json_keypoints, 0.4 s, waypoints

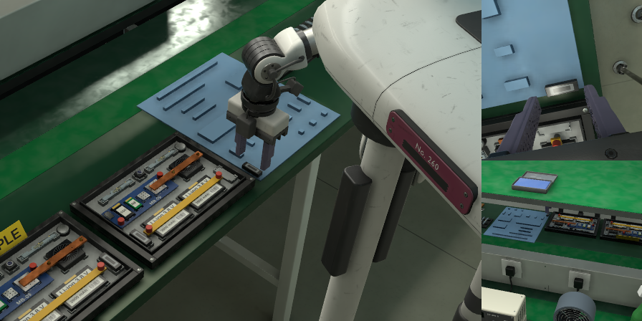R 549 66 42, 1 0 -100, -91 -41 -1, 51. Base. Camera -419 656 1040, 64 -37 -67, -44 -89 7
{"arm": {"points": [547.7, 66.5, 162.1, 580.9, 81.0, 42.4, 516.5, 51.7, 41.9]}, "base": [0.0, 0.0, 0.000]}

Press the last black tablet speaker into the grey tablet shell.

{"arm": {"points": [547.7, 66.3, 136.3, 580.9, 80.8, 16.6, 516.5, 51.6, 16.1]}, "base": [-0.1, 0.0, 0.000]}
